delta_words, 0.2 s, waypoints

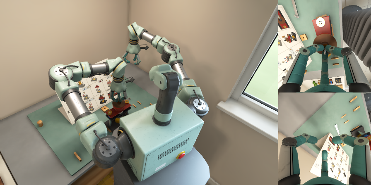R 1 705 1100, 0 100 0, -37 0 -93, 43, tips 0 -29 133, 26 15 133, -25 15 133. L -72 762 783, 1 100 1, 89 0 -46, 7, tips 0 11 145, 10 -5 145, -11 -6 145. Base. Camera 986, 4 67 75, 100 -6 0

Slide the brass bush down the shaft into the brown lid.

R away 1 tipaway 0 open 1t500500500i500500500m499500500 L down 18 near 1 tipnear 1 close 7t500493496i488507493m514507493 B500500500
